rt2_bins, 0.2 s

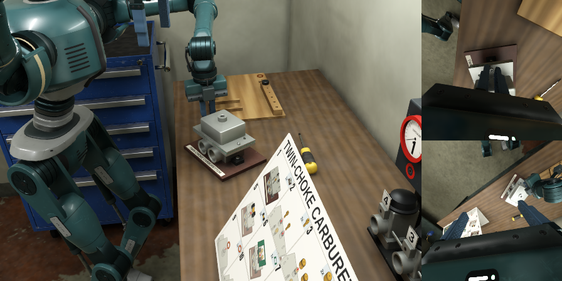R 390 -147 411, 0 0 -100, 0 100 0, 110. L 431 56 89, 4 -2 -100, 88 47 2, 12. Base. Camera 738 -925 674, -25 80 -54, 96 26 -5

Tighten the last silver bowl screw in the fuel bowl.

0 128 128 128 128 128 128 0 128 128 128 128 128 128 202 128 128 128
